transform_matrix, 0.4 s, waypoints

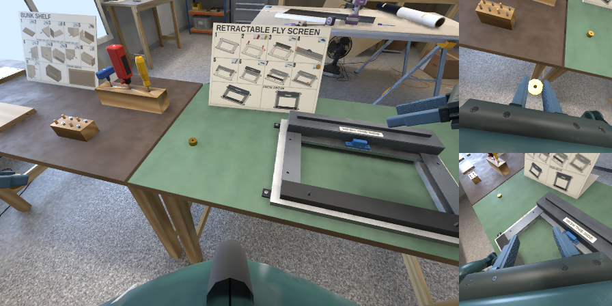R 456 -349 208, 53 57 -62, 70 -71 -6, 64. L 350 424 132, 66 -17 -73, -26 -97 0, 25. Base. Head 0 45. Camera 111 0 438, 71 0 -70, 0 -100 0
right matrix: 0.476 0.699 0.534 0.456 0.404 -0.713 0.573 -0.349 0.781 -0.056 -0.622 0.208; gripper: 0.064
left matrix: 0.704 -0.259 0.661 0.350 -0.191 -0.966 -0.174 0.424 0.684 -0.004 -0.730 0.132; gripper: 0.025
base: 0.000 0.000 0.000
head: 0.002 0.778

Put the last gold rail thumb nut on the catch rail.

right matrix: 0.534 0.692 0.485 0.484 0.298 -0.691 0.658 -0.308 0.791 -0.206 -0.576 0.182
left gripper: 0.000
head: 0.002 0.777
